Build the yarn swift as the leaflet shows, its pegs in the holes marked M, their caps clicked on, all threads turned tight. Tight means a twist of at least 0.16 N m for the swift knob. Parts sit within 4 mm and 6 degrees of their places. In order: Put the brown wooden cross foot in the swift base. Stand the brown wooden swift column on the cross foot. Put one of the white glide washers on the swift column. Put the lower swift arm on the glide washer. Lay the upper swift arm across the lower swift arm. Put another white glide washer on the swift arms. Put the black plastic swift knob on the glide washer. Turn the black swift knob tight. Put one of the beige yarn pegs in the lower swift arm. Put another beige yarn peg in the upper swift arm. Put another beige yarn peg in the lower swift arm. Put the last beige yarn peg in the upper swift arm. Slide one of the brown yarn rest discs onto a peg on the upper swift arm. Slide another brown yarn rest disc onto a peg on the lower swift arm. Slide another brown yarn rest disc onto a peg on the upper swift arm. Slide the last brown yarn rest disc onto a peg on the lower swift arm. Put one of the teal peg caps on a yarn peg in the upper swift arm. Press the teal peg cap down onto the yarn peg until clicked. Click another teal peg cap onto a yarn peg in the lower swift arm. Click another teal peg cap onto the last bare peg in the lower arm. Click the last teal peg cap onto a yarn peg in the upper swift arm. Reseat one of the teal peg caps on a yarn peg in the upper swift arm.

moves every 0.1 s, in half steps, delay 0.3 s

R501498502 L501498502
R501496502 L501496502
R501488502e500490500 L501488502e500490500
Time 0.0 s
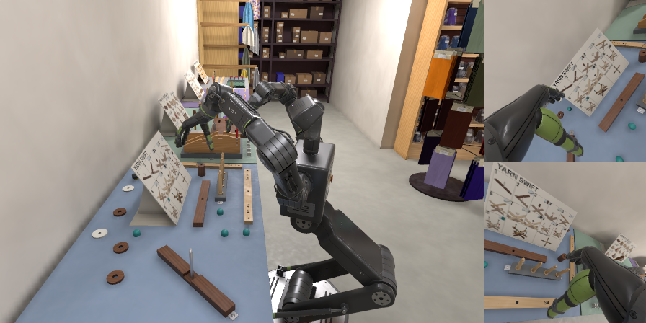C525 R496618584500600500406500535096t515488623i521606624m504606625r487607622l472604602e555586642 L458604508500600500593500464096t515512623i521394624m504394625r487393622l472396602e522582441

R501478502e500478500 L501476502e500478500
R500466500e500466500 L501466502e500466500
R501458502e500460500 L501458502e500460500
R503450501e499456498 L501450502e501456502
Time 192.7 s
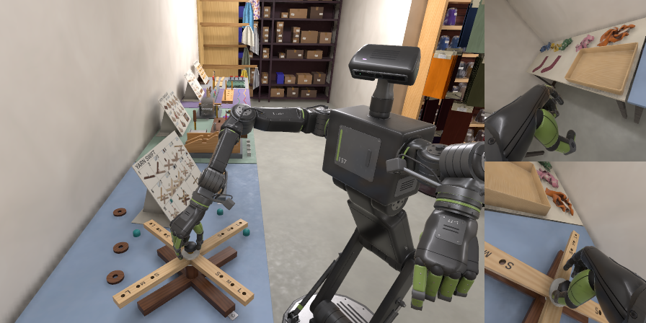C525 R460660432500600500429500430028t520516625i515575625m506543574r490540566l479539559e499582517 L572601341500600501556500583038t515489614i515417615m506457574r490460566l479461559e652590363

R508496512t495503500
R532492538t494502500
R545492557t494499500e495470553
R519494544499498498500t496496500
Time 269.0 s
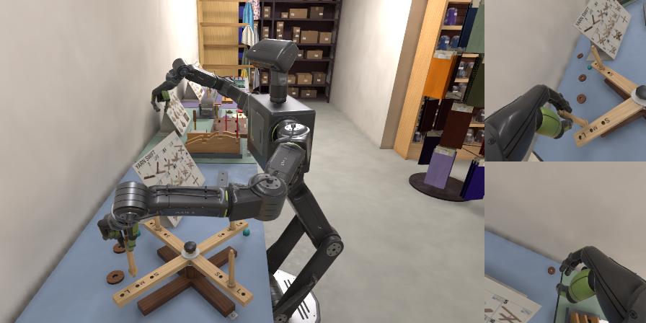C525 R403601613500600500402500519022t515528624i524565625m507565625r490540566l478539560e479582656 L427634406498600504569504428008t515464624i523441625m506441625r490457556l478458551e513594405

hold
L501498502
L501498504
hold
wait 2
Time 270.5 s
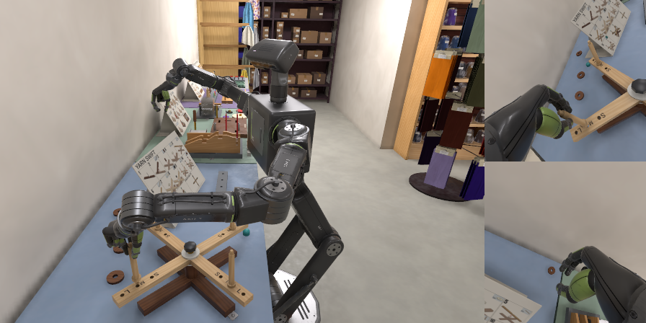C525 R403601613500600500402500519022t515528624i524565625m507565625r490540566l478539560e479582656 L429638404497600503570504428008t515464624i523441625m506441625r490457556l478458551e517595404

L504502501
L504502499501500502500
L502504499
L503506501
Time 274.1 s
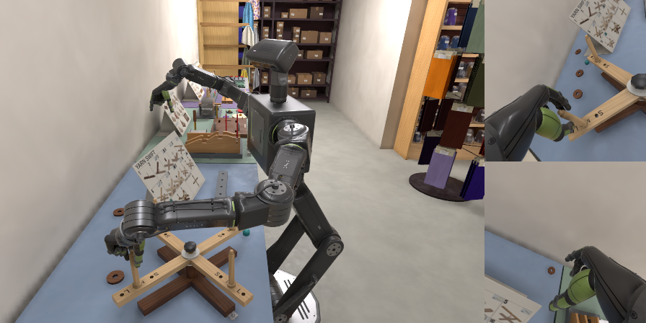C525 R403600613500600500402500519068t515491624i518604624m506543580r490540566l478539560e479582656 L430643404496600503570505428023t515472624i524434625m506434625r490459566l479461560e517598404

R501502502t500506502i500488502m500501498 L502492499
R491522510496506501500t500516501i500489502 L502468499
R477546519491512503500i500487500 L503442503
R463570528487516505500t500511498i500489492 L506418513500494500500
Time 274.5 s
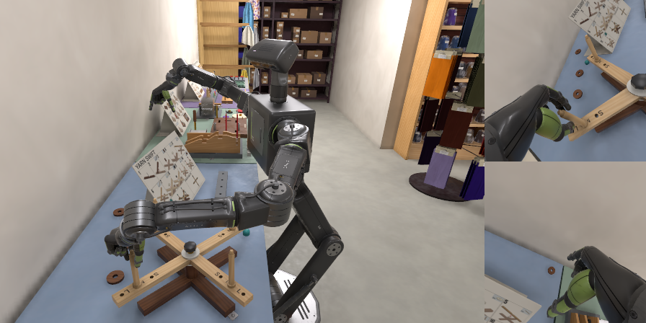C525 R402601613499600500402500519069t516489623i515603625m506543575r490540566l478539560e479582656 L430643404496600503570505428023t515472624i524434625m506434625r490459566l479461560e517597404

R455584535485520505500t500507494i500491491 L510410524499484498500e518462492
R454592537483522506500t500505493 L516424539497468499500
R452596538482522508500t499503494 L522444552499454498500
R449598537482522508500t499501497 L525452559499448498500
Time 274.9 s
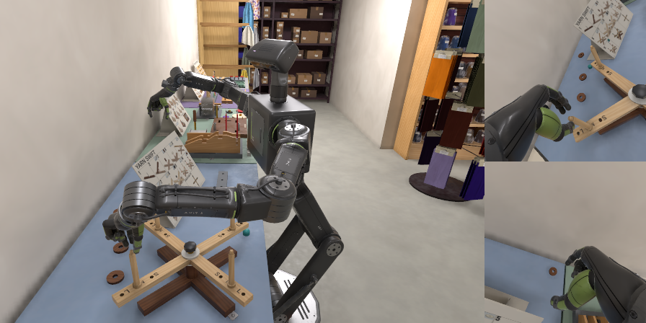C525 R395615618497600491405500530043t516506623i515584619m506543575r490540566l478539560e481585658 L430627407496600503573505432023t515472624i524434625m506434625r490459566l479461560e519592403

R449596537484522508500t499500498 L523452562499446498500
R448596535484522510500t499500499 L524454564501446497500
R451598536485524512500t500500499 L524454564501446497500
R450598534485524512500 L523454562501448497500
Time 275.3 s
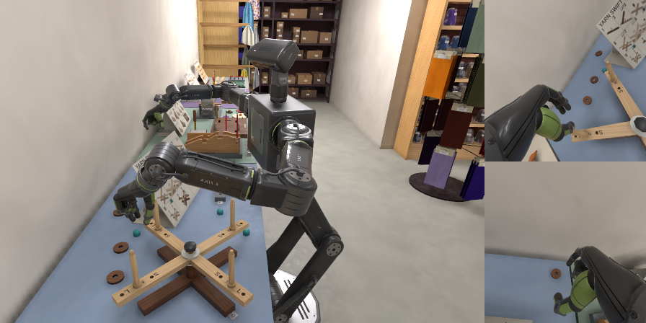C525 R384636625490597480411500545040t515509617i515584617m506543575r490540566l478539560e480588657 L435616419497600500593503463023t515472624i524434625m506434625r490459566l479461560e530587400

R450596534486522513500 L523454560501450497500
R450596534486522513500e454526471 L520458552501454497500
R454592533486522513500 L517464545501460497500
R458578527487520511500 L515474533501470497500
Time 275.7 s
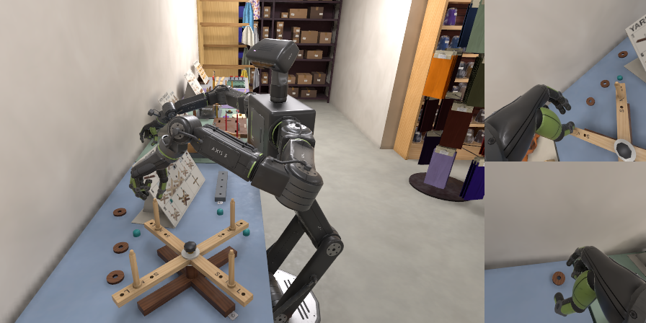C525 R372657632479593471419500559040t515509616i515584617m506543575r490540566l478539560e474593654 L439607432499600499600501500023t515472624i524434625m506434625r490459566l479461560e529584401

R467566522490518508500 L512482521500480500500
R480550511494510506500 L508490510500490500500
R492538503
R498518501501502502500
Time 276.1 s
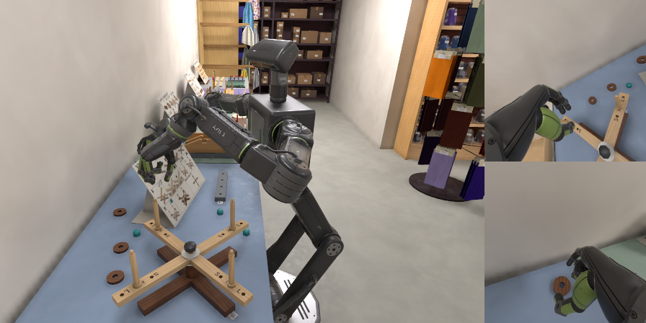C525 R363675639468589466428501570040t515509616i515584617m506543575r490540566l478539560e465600647 L442601440500600499597500523023t515472624i524434625m506434625r490459566l479461560e524580402

hold
R502496499
hold
hold
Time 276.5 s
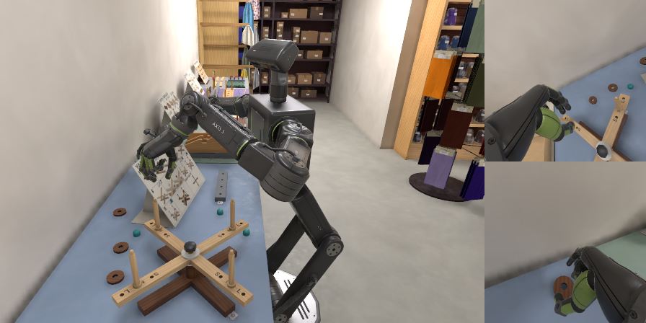C525 R361681639466588466430500571040t515509616i515584617m506543575r490540566l478539560e463603644 L442600440500600500597500525023t515472624i524434625m506434625r490459566l479461560e523580402

hold
hold
L503500497
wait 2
R502500499
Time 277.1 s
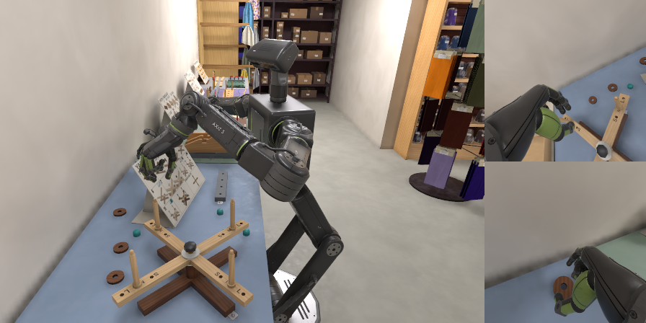C525 R361681639466588466430500571040t515509616i515584617m506543575r490540566l478539560e463603644 L442601440500600500597500524023t515472624i524434625m506434625r490459566l479461560e523580402

R504514501
R508530504
R507538502
R504538501
R502530499
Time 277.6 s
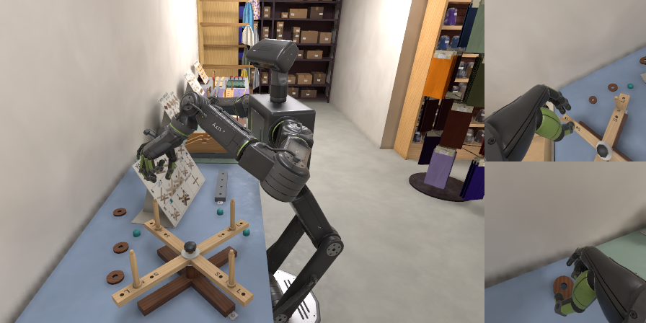C525 R362683640466588466430500571040t515509616i515584617m506543575r490540566l478539560e462605643 L442601440500600500597500524023t515472624i524434625m506434625r490459566l479461560e523580402

R502520499
R502508499
hold
hold
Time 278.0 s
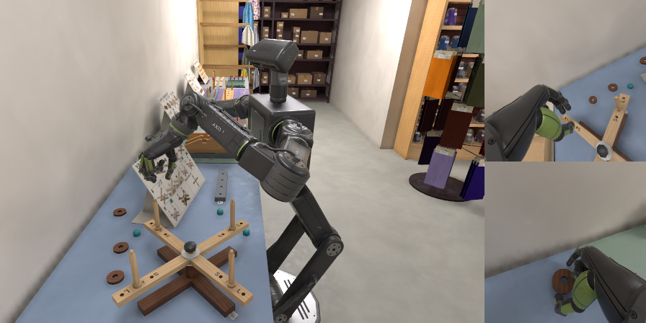C525 R362691640466588466430500571040t515509616i515584617m506543575r490540566l478539560e461609640 L442601440500600500597500525023t515472624i524434625m506434625r490459566l479461560e523580402

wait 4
R503496501
hold
hold
hold
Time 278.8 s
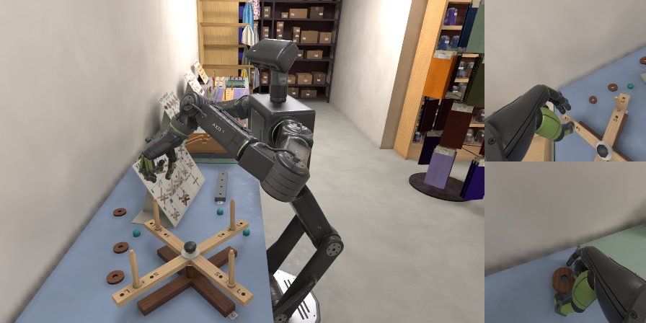C525 R362692640466588466430500571040t515509616i515584617m506543575r490540566l478539560e460609640 L442601440500600500597500525023t515472624i524434625m506434625r490459566l479461560e523580402

R503500497
R504506494
R504510494
R503510497
R503510497
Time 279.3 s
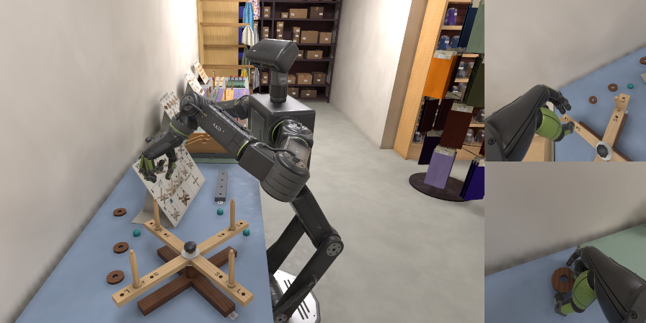C525 R362692640466588466430500571039t515509615i515584617m506543575r490540566l478539560e460610640 L442601440500600500597500524023t515472624i524434625m506434625r490459566l479461560e523580402

hold
hold
Ri499499500 L501498502
hold
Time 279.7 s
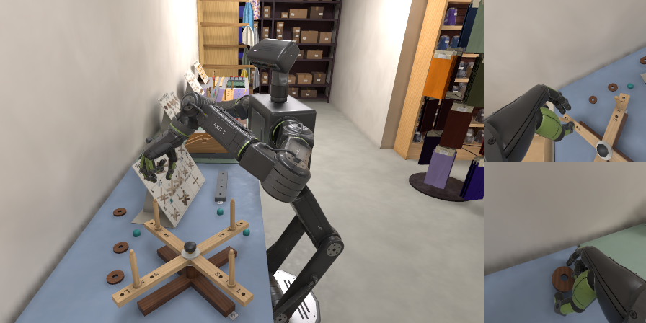C525 R362693640466588466430500571039t516510615i516585616m506543575r490540566l478539560e460610640 L443601440500600500597500524023t515472624i524434625m506434625r490459566l479461560e523580402

hold
Rt499502496i500494492
Rt500504493
Rt500505493i501496493
Rt500505495i501496497
Rt499500501i500499500
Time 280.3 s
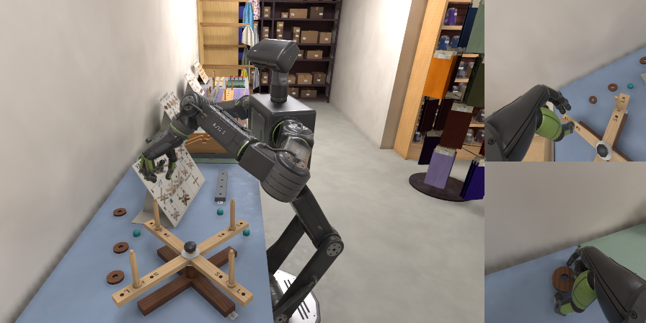C525 R363693639466588466430500571036t516511613i515580612m506543575r490540566l478539560e460610640 L442601440500600500597500524023t515472624i524434625m506434625r490459566l479461560e523580402

R504500499t499502502i500496500m500500498r500500499l501500499
R504504499t500503502i501495500m500500497r500500497l501501497
R504508499t500504501m500500497
Rt500505500i501495498m500500497r500500497l501500497
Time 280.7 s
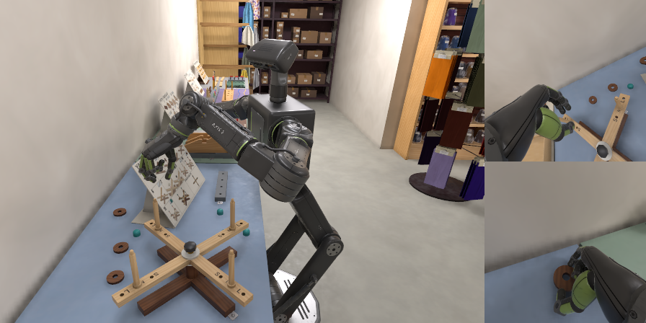C525 R362694639466588466430500571032t516514609i516579608m506543575r490540566l478539560e460611639 L442601440500600500597500525023t515472624i524434625m506434625r490459566l479461560e523580402

Rt498504499m500500497r500500497l501500498
R499508498m500500497l500500498
Rt498504500m500500497r500500497l500500498
hold
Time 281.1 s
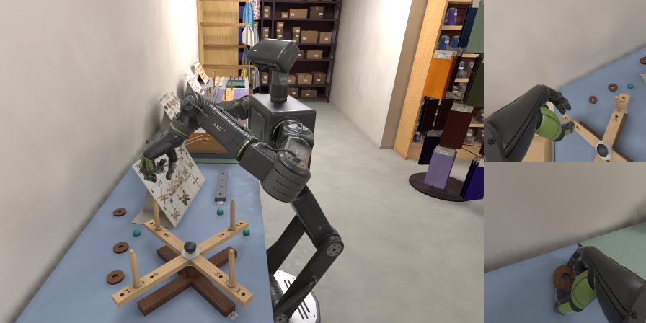C525 R363694640466588466430500571031t517515609i516578608m506543571r490540562l479540556e460611639 L443601440500600500597500525023t515472624i524434625m506434625r490459566l479461560e523580402

Rm500500497r500501497l500501498
hold
R502500499m500500497r500501498l500501498 L503498497500498500500
R502476499 L511498477500492500500
R502442499 L520498453500484500500e535500492
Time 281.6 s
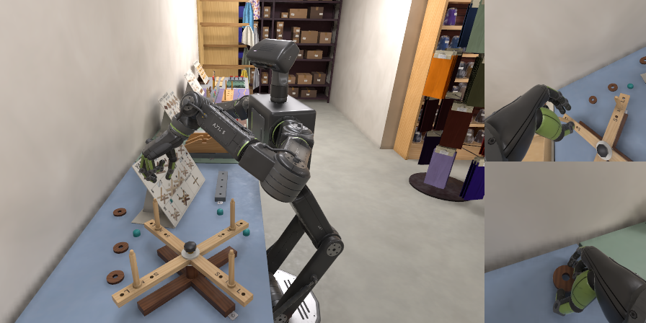C525 R363695639466588466430500571031t517514608i516577607m506544566r490540558l478540553e460611639 L443601440500600500597500524023t515472624i524434625m506434625r490459566l479461560e523580402

R503404501m500501499r500501499l500501499 L533496425500476500500e550500491
R506384498501498502500 L542496407500470500500
R506376498 L543498398501466502500
R503376497t501505499m500501499r500502499 L541498399501466502500
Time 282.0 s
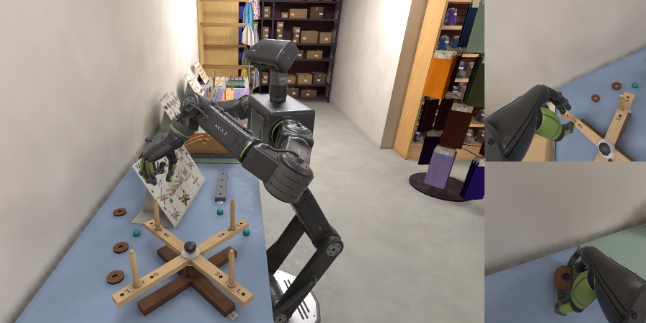C525 R362687640466588466430500571031t515514609i516577607m506544564r490541557l478541552e463605644 L445601433500600500595500532023t515472624i524434625m506434625r490459566l479461560e530580401

R501376497 L537498411500470500500
R503376497 L529498424499476498500
R508378493 L523498444499482498500
R513380483 L518498460500486500500
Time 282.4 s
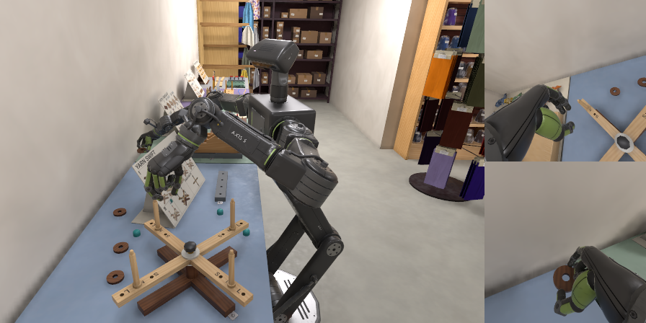C525 R363661639466588467430499571032t515514609i516577607m506545563r490543556l478542551e469595651 L454600412500600500584500555023t515472624i524434625m506434625r490459566l479461560e541583400

R524386466 L512498479
R536394452500496500500
R547414435500478500500 L502498499498500501500
R557436421500460500500
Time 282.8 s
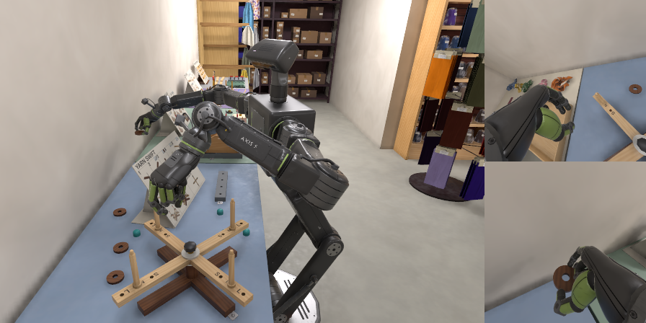C525 R364635637466588467430499571032t516514609i516577607m506545563r490543556l478542551e474589654 L458600401500600501576499565023t515472624i524434625m506434625r490459566l479461560e545584400

R565458412500454500500
R569476406499456498500
R570488402497460499500
R569496400498462501500
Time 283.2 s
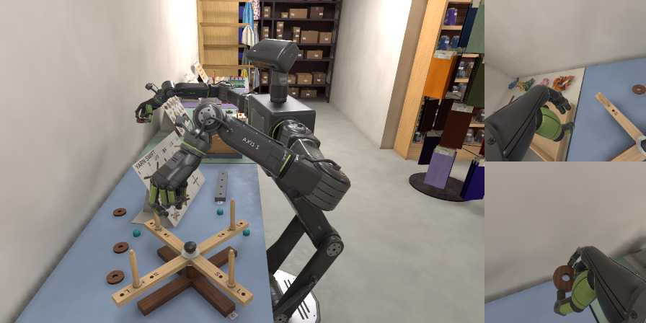C525 R375618622472588461417499556032t516514609i516577607m506545563r490543556l478542551e480587657 L458600400500600500576500565023t515472624i524434625m506434625r490459566l479461560e545584400

R569500400498462501500
R570500402499462498500
R571500399499462498500
R571500399500462500500
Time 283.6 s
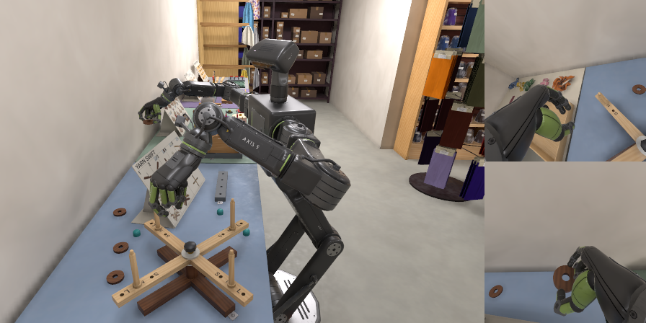C525 R390616601484588455405499530032t516514609i516577607m506545563r490543556l478542551e484588659 L458600400500600500576500565023t515472624i524434625m506434625r490459566l479461560e545584400

R572500401498464501500e483492493 Le501500502
R572500401497464499500e477492489
R569496400499464498500e464492483
R570500402500464500500e458490476
